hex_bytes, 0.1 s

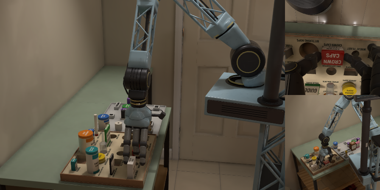R -20 655 1201, 0 100 0, -17 0 -99, 52, tips 0 -38 176, 30 95 177, 0 36 178, -30 95 176. Camera 717, 0 34 94, 100 1 0

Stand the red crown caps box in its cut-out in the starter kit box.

7FF800809800800800A7C800800800800800800800800800800800800
